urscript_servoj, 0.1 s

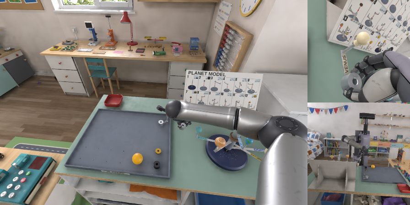R joints 104 45 64 99 -117 -88 115, 544 -216 913, -1 0 -100, 52 -85 0, 22, tips 12 21 104, 20 56 105, 4 56 105, -8 36 47. Torso joints 757. Base. Head -8 41. Camera 135 -13 1438, 75 -10 -66, -14 -99 0
servoj([1.8173, 0.7852, 1.1235, 1.7317, -2.0402, -1.5358, 2.0059])
rq_move(186)
set_thumb([0.012, 0.021, 0.104])
set_index([0.020, 0.056, 0.105])
set_middle([0.004, 0.056, 0.105])
set_ring([-0.008, 0.036, 0.047])
set_torso([0.757])
set_base([0.000, 0.000, 0.0000])
set_head([-0.1390, 0.7137])

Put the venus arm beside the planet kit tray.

servoj([1.6990, 0.7281, 1.0974, 1.6669, -2.1054, -1.4628, 2.1004])
rq_move(232)
set_thumb([0.014, 0.043, 0.097])
set_index([0.018, 0.044, 0.101])
set_middle([0.004, 0.045, 0.101])
set_base([0.000, 0.000, 0.0003])
